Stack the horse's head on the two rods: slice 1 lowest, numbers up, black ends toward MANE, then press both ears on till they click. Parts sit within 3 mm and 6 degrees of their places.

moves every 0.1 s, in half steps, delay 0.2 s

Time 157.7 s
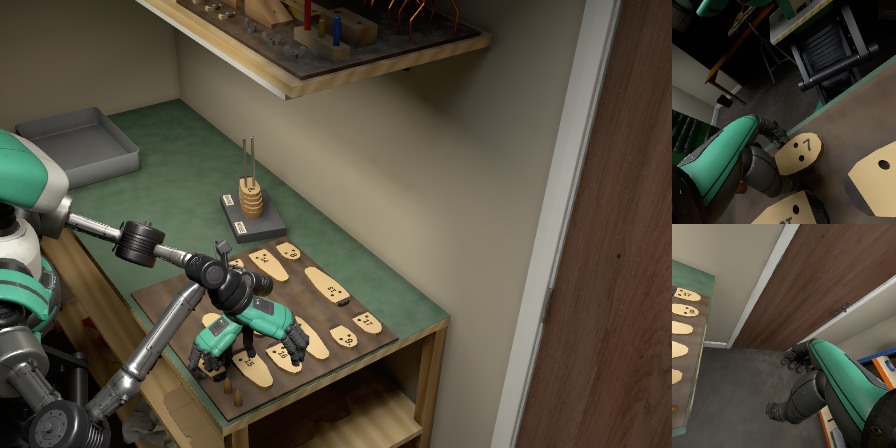C534 R482742509501600500600499505061t515509624i521585626m504585625r488586622l472588609e406739456 L444805563499600499582501558046t515485624i524424626m506425626r490460566l479461560e398762618

Lt501497499i499503499m500502499e503492506
Lt501490499i499506499m500504498r500500499l500500499
L500496500t501482498i499508499m500505498r500500497l500500497e505488507
L499478499t501481497i499509499m500507498l501500497e507480510
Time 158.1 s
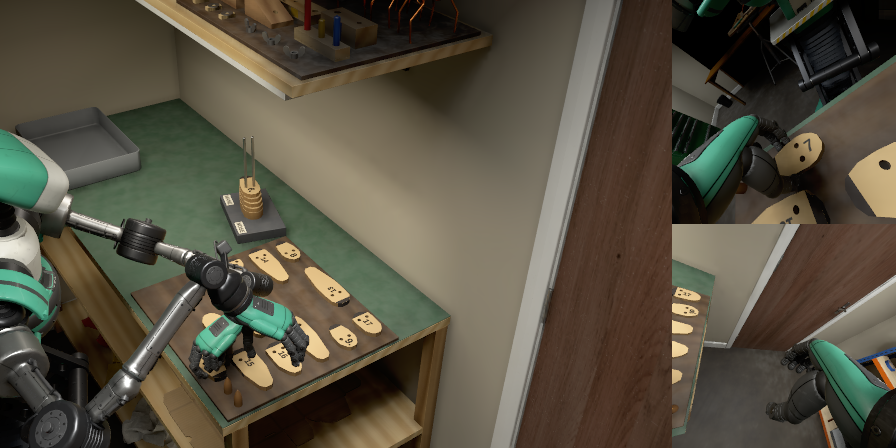C534 R482742509501600500600499505061t515509624i521585626m504585625r488586622l472588609e406739456 L444805563499600499582501558044t515485624i524425625m506429626r490460566l479461559e398761619

L499458501t501481497i499510499m500508498r500500497e509472514
L499450501i499511498m500509497r500500497l501499498e510468512
L499452501l500500498e510466512
L499470499r500500497l500500498
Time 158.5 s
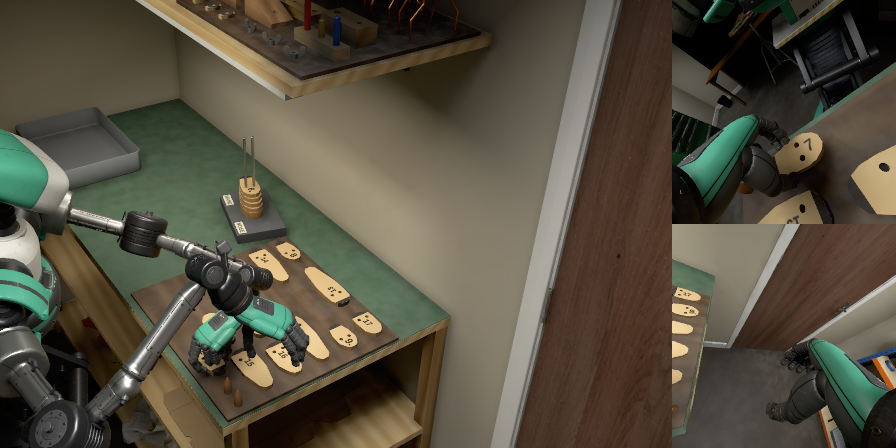C534 R482742509501600500600499505061t515509624i521585626m504585625r488586622l472588609e406739456 L444799563499600499582501558041t515483624i524425626m507429625r491460562l479461556e400757621

Ll500500498
Lm499508498r499499497l500499498
hold
L500496503500498500500
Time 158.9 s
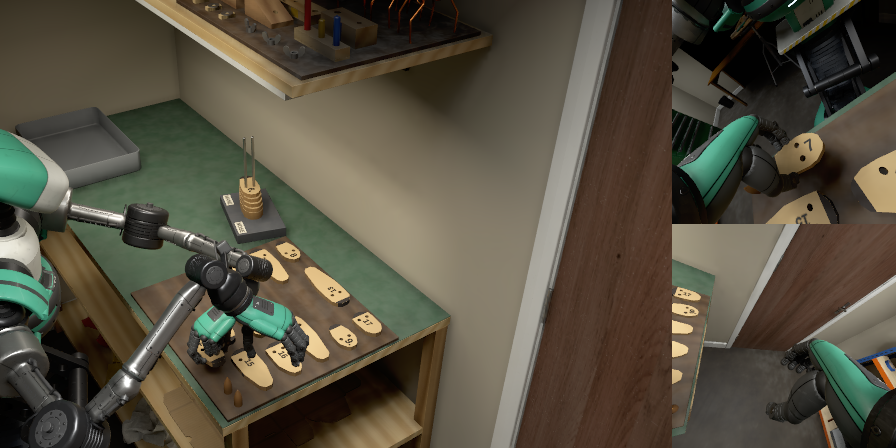C534 R482742509501600500600499505061t515509624i521585626m504585625r488586622l472588609e406739456 L444794563499600499582501558041t515483625i524426625m507429625r491460559l479460554e401753623

L498486517500490500500r500499499l500499498e501494528
L497476536500480500500e497490560
L497468562500468500500e487496591
L495462585500456500500r500499499e475506610
